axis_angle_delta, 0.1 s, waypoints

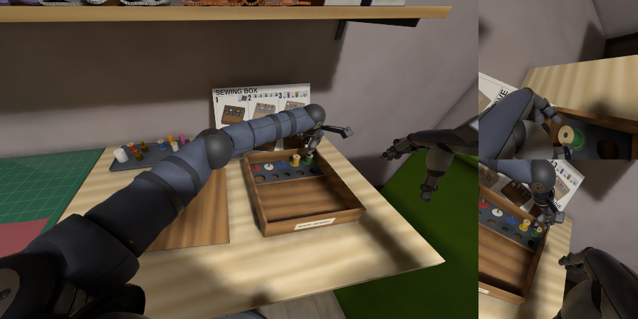R 495 -225 1036, 0 0 -100, 94 34 0, 96, tips 15 -12 123, 21 106 124, 4 106 125, -13 107 122, -28 104 102. L 724 -62 874, -1 0 -100, -96 29 1, 19, tips 15 -23 124, 15 -71 126, 6 -43 73, -10 -40 65, -21 -39 59. Base. Head 20 42. Camera 129 28 1309, 70 25 -67, 34 -94 0

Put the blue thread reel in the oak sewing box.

right position: 0.0 0.0 0.0; rotation: 0.09 -0.10 -0.99 0.9
left position: -0.1 0.2 2.0; gripper: 1.9; thumb: 0.0 0.0 0.0; index: 0.0 -0.1 0.0; middle: 0.1 -0.1 0.0; ring: 0.0 0.0 0.1; little: 0.0 0.0 0.1
base: 0.0 0.0 -0.1
head: -0.2 0.9
